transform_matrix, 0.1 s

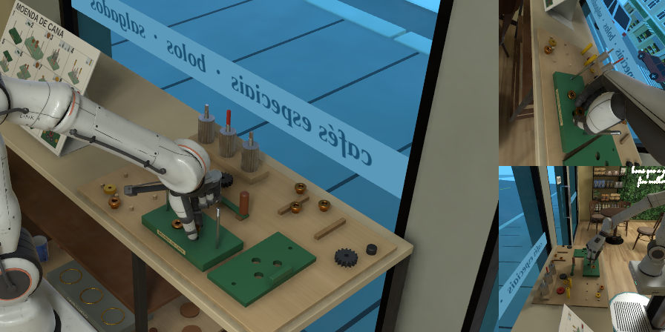R 486 -22 73, 12 -10 -99, 64 77 0, 20, tips 21 46 176, 34 86 178, 9 88 177, -14 61 80, -31 59 72. Base. Camera -379 -1063 1176, 58 58 -57, 73 -68 5
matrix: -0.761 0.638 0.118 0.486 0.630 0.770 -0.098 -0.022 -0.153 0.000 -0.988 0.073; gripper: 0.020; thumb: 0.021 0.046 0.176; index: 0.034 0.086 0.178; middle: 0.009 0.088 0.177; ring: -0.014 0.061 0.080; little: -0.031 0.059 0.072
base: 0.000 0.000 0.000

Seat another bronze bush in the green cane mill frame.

matrix: -0.760 0.638 0.123 0.487 0.632 0.770 -0.086 -0.023 -0.150 0.012 -0.989 0.069; gripper: 0.005; thumb: 0.023 0.064 0.171; index: 0.032 0.077 0.175; middle: 0.008 0.079 0.174; ring: -0.014 0.062 0.079
